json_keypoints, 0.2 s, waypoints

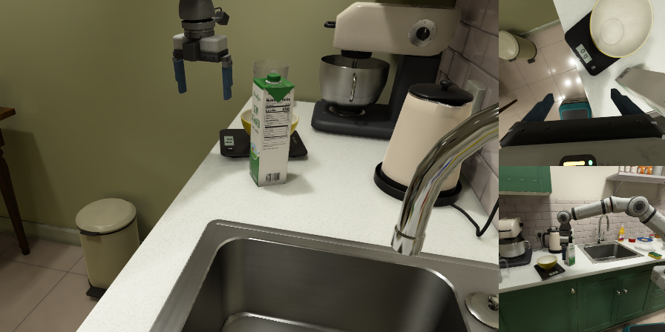R 758 -123 1081, 6 -4 -100, 0 -100 4, 110. Camera 42 -576 1329, 80 37 -46, 44 -90 4
{"arm": {"points": [751.0, -118.9, 1200.6, 758.4, -58.5, 1078.5, 757.9, -188.4, 1083.4]}}

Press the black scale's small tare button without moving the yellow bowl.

{"done": true}
